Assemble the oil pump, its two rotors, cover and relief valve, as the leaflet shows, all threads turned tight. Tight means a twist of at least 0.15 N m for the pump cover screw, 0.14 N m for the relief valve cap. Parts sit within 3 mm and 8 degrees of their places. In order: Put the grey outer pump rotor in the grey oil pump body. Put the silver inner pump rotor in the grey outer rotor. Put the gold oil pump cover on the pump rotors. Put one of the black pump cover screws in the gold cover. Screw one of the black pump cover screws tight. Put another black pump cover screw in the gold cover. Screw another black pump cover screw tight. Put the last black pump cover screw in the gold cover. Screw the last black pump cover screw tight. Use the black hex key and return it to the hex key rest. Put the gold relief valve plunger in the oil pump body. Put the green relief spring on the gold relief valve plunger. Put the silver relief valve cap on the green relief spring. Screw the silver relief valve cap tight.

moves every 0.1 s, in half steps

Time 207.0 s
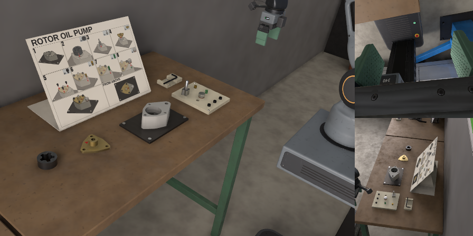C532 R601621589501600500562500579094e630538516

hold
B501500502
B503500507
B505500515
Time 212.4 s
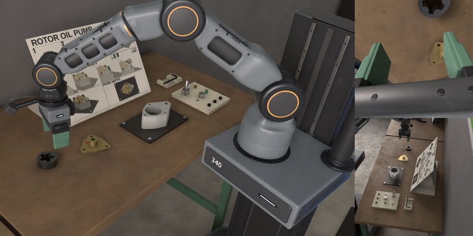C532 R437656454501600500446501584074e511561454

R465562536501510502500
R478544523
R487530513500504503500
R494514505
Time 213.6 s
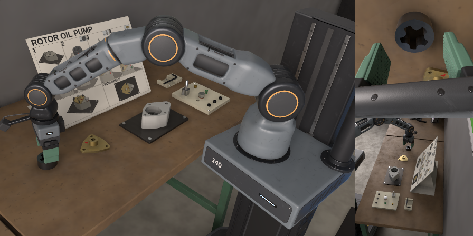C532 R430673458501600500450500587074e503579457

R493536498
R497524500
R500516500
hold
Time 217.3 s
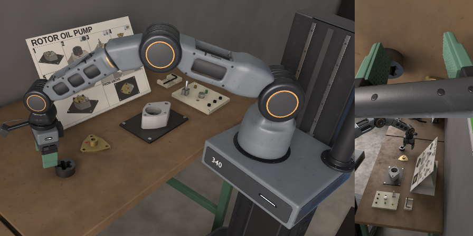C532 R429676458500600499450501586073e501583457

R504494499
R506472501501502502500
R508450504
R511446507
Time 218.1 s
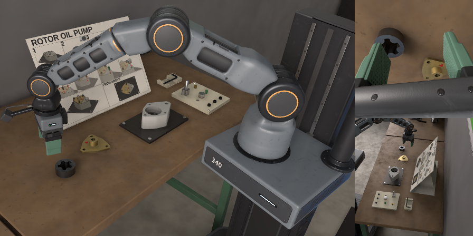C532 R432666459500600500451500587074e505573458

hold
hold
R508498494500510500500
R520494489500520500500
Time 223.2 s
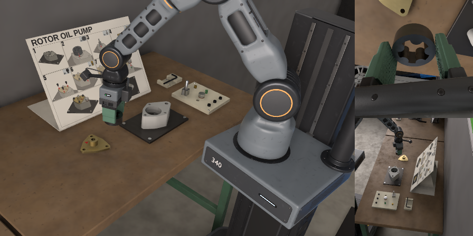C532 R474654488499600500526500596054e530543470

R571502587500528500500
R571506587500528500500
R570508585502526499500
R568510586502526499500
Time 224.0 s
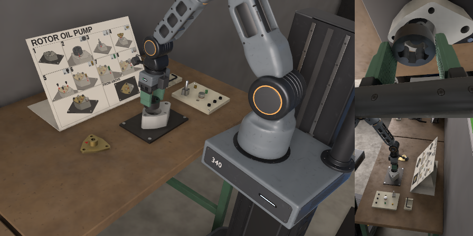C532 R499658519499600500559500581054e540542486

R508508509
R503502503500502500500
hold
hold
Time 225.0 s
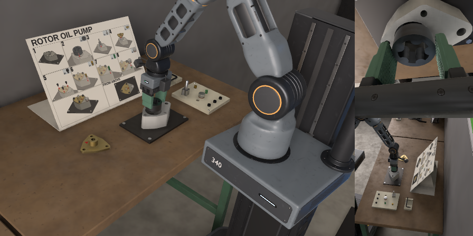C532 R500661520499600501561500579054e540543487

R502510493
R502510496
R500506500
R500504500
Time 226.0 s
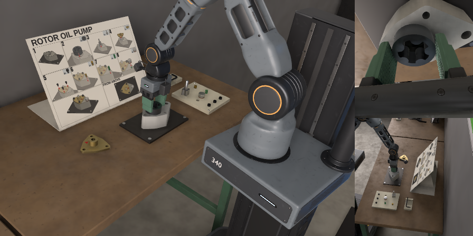C532 R501664519499600500561500579054e538544488

hold
R500502500
R500506500
R500510500
R500512500
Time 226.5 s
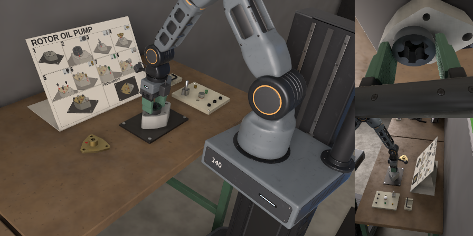C532 R501665519500600500561500579054e537545489

R500510500
R500506500
hold
hold
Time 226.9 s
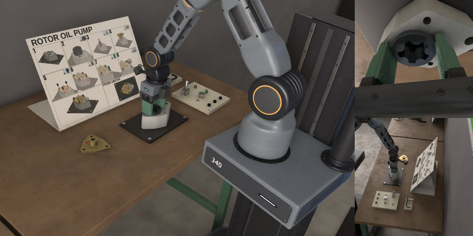C532 R501667519499600500561500579054e537546489

hold
R500500500500500500510
R500500500500500500509
hold
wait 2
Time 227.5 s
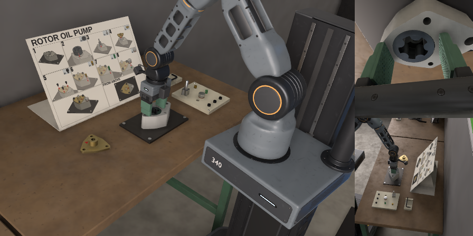C532 R501667519499600500561500579063e537546489

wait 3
R501490502500498500467
R506476508
R521464529500496500500
R535458552500496500500
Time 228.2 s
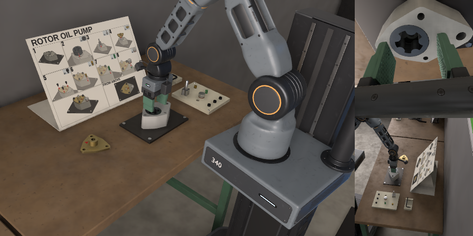C532 R503663522499600500559500580054e540544489

R547460570500494500500
R554470578500492500500
R557478585502492499500
R558484587500494497500
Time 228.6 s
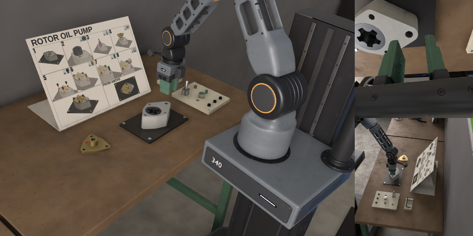C532 R513656538499600500555500583030e548542493

R560490588500494497500
R558496587500494500500
R558502587500492500500
R557506582502492499500
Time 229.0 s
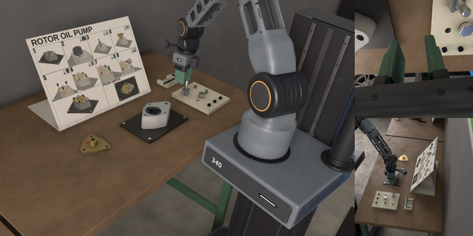C532 R526655556499600500551501586030e553545502

R550512573502494499500
R540518558502494499500
R525520537
R512518518
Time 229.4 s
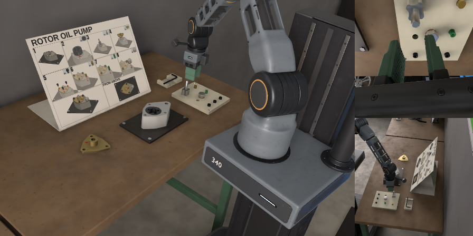C532 R534658569500600500547500588030e556551510

R504510507
hold
R500500500500498500500
hold
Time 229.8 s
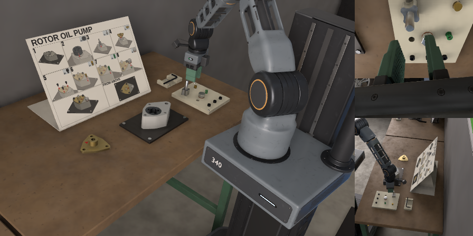C532 R535659570500600500547500588030e556552511

R500500500500500500500
R497500500
R490506503
R482512507
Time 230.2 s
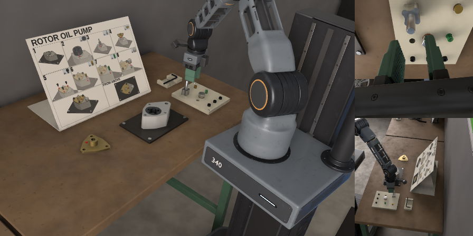C532 R534660570500600500547500588030e556553511

R478520511
R479526509
R487530506
R494530502
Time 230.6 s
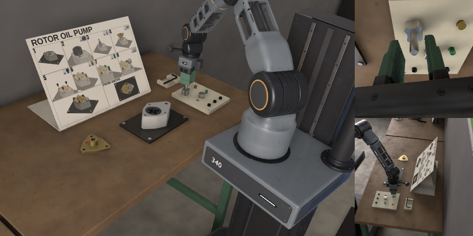C532 R530666572500600500547500588030e553557514

R498524501
R500514500
hold
R502502499
R500500500500500500470
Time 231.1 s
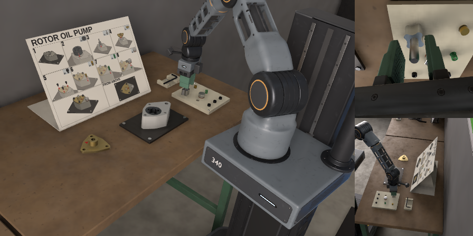C532 R530669572500600500547500588030e553559516

R500500500
hold
hold
hold
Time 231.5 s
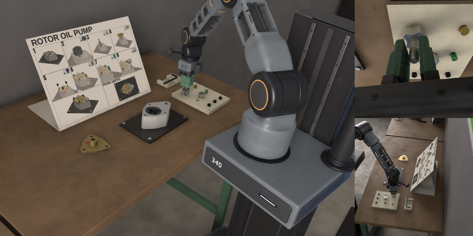C532 R530669572500600500547500588016e552559516

hold
hold
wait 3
R500486500
R499468498
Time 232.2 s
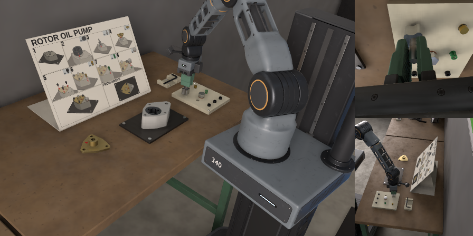C532 R530667572500600500547500588011e553559515

R493442488
R486424473500502500500
R472426448500506500500
R459440425500508500500
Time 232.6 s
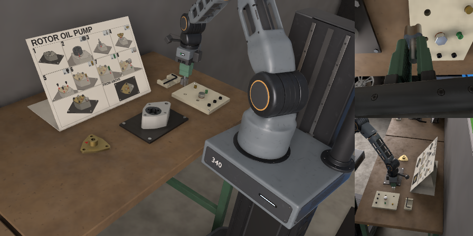C532 R526653564500600500549500587011e554549507

R449456410500508500500
R447470404498508501500
R444484401498508501500
R444492401499508498500
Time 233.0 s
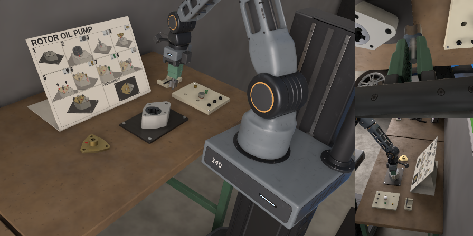C532 R515647544500600501554499584011e551540494

R443500399499510498500
R444506401498510501500
R452516413498508501500
R460522429498508501500
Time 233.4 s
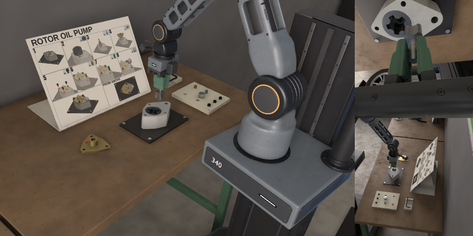C532 R504649524500600500560499580011e547538485

R473526455
R487522477500504500500
R495512491
hold
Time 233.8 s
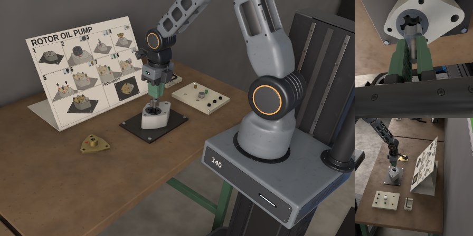C532 R501653519500600500562499579011e544539483

R500500500
hold
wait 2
R500506500
R500514500
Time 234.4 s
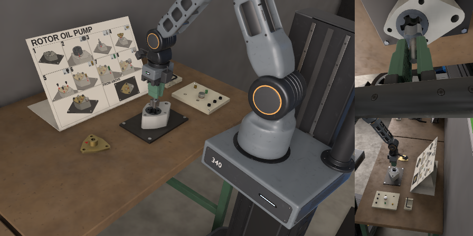C532 R501653520500600500562499579011e544539484

R500516500
R500514500
R500512500
R500510500
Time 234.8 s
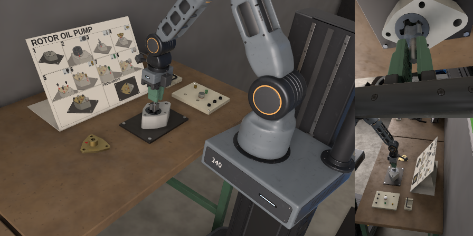C532 R501656520500600500562499579011e542540485

R500506500
R500504500
hold
R500502500
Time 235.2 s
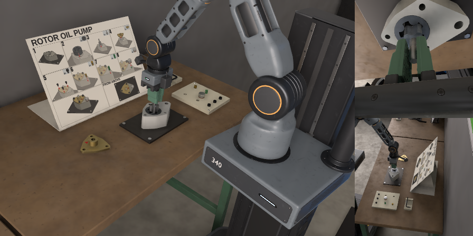C532 R501658520500600500562499579011e541541486

hold
hold
hold
R500504500
R500508500
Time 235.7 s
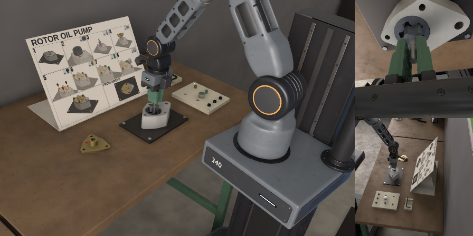C532 R501658520500600500562499579011e541541486

R500512500
R500512500
R498512501
R498512501
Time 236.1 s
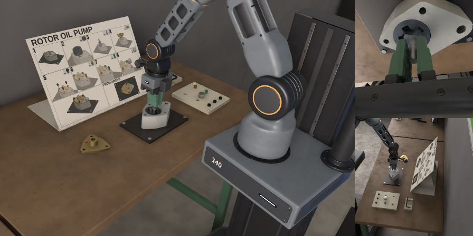C532 R501661520500600500562499579011e540543487

R500512500
R500510500
R500506500
R500504500
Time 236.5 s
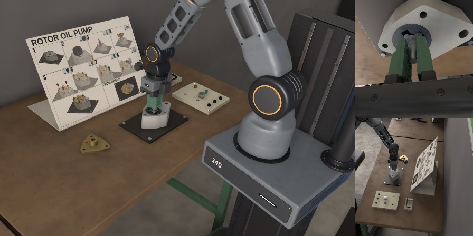C532 R501663520500600500562500579011e538544488

hold
hold
R500502500500500500511
hold
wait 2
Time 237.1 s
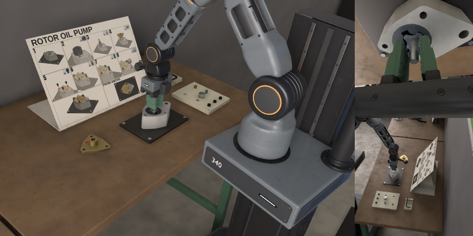C532 R501664520500600500562500579018e538544488

hold
hold
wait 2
R500488500
R500474500
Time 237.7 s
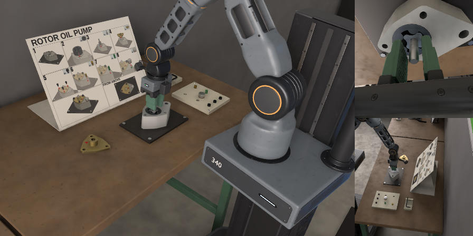C532 R501663520500600500562500579022e539544488

R499454498
R496444495500498500524
R480448482500494500500
R462462466500486500500
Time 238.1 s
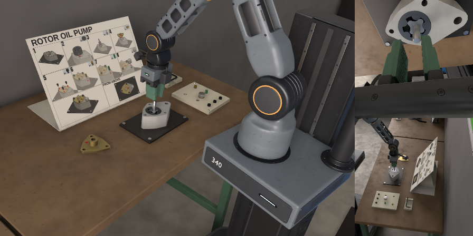C532 R500654519500600501561500579022e543539483

R442482449500474500500
R431500438499464498500
R425512434499458498500
R423520434500456500500
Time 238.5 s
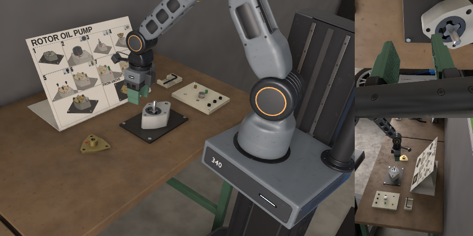C532 R486651506501600500539499592046e537540478

R424528436498456501500
R425532434498454501500
R428538438498454501500
R432542439500456500500
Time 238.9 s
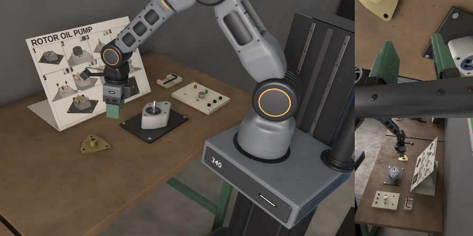C532 R470658493501600500507500600046e526547473

R442544449500458500500
R455542462500460503500
R474532478500468503500
R487522490498478501500
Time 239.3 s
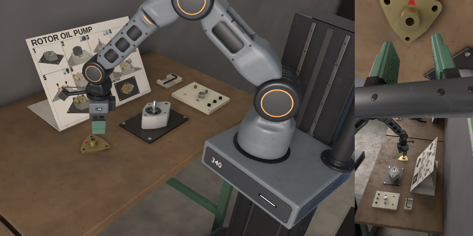C532 R460666484500600500479500598046e518555470

R495512497
R500506500500498500500
hold
hold
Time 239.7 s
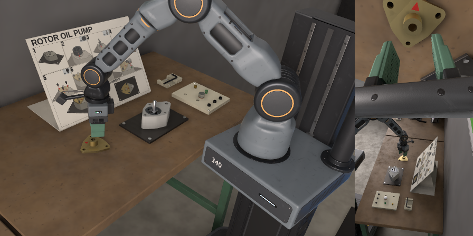C532 R460668484500600500474500597046e517556470

R494508499
R490518498
R486532496
R487542497
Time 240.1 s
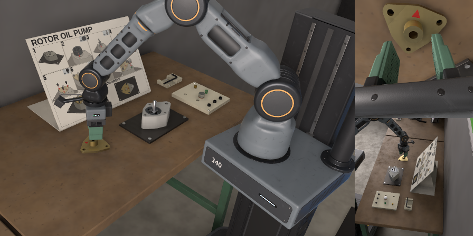C532 R458671483500600500475500597046e514559470

R492542499
R497534500
R499522498
R502514499
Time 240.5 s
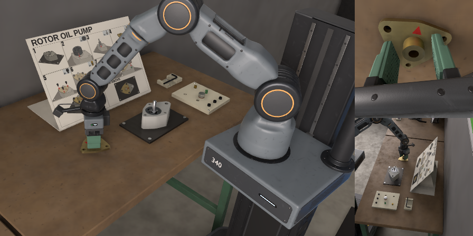C532 R457679483500600500475500597046e511564471

R500506500
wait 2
R500500500500500500460
R500500500500500500460
R500500500500500500460
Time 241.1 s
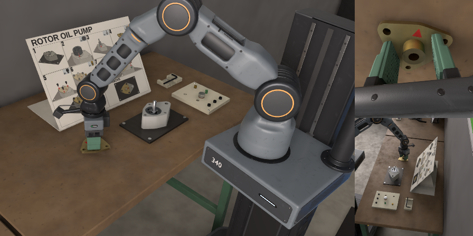C532 R457680483500600500475500597046e511565471

hold
R500500500500500500460
R500500500500500500464
hold
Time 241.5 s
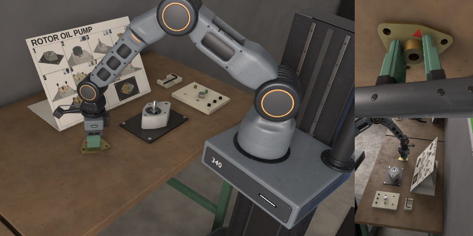C532 R457680483500600500475500597026e511565471

hold
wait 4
R500488500
R502472499
R504444502
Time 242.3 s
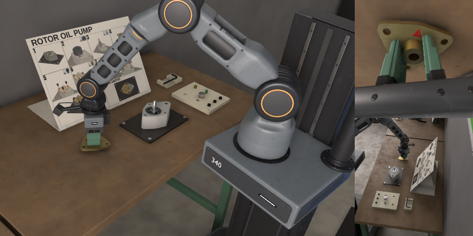C532 R457676483500600500475500597026e512563471

R509422508500502500500
R526416522500514500500
R545422538500532500500
R559432550500560500500
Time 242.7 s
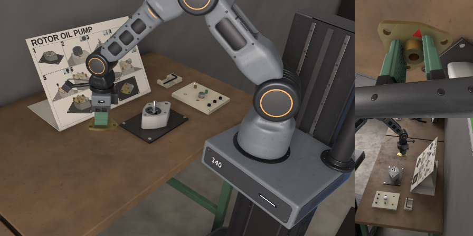C532 R464659489500600500491500600026e521552471

R567442556499584498500
R572452560499596498500
R575462563500600500500
R578470563502602499500
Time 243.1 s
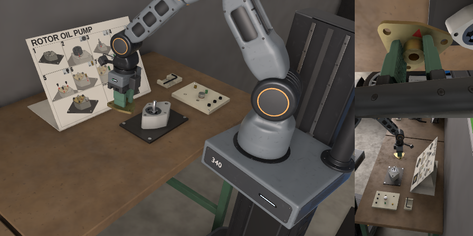C532 R479650501500600500557500582026e533542475

R579478565500602497500
R579486567500604500500
R577498566500602500500
R567512556500600500500
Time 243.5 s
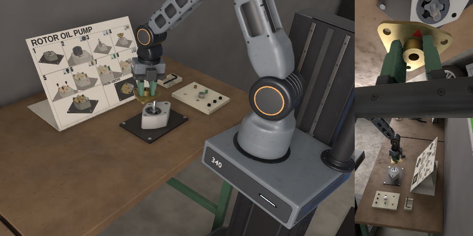C532 R496648515500600500598500521026e543538479

R552522545500594500500
R530526527502574499500
R515522511502548499500
R503512503500524500500
